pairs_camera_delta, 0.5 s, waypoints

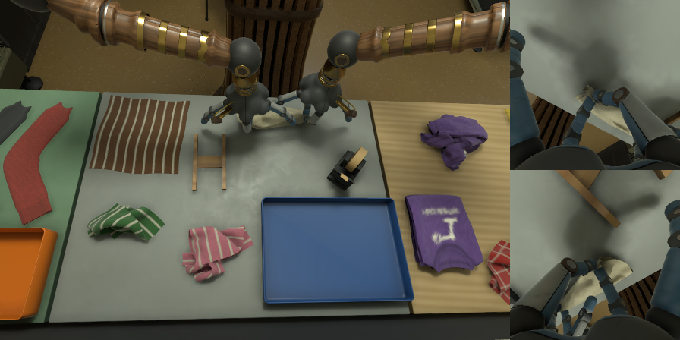R -20 -148 871, 2 36 93, 3 -93 36, 0, tips 0 -8 178, 140 0 161, -1 11 179, -140 0 161. L 171 -177 898, -15 38 91, -3 92 -39, 0, tips 0 8 177, 140 0 161, 0 -11 179, -140 0 161. Base. Camera 800, 7 -37 -93

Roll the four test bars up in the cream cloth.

R: position x=+0 y=+0 z=+0 thumb thumb_x=+0 thumb_y=+11 thumb_z=-7 index index_x=+0 index_y=+0 index_z=+0 middle middle_x=+1 middle_y=-11 middle_z=-6 ring ring_x=-1 ring_y=+0 ring_z=+0 | L: position x=+0 y=+0 z=+0 thumb thumb_x=+0 thumb_y=-11 thumb_z=-7 index index_x=+1 index_y=+0 index_z=+0 middle middle_x=+1 middle_y=+13 middle_z=-8 ring ring_x=+0 ring_y=+0 ring_z=+0 | base forward=+0 left=+0 turn_left=+0.0
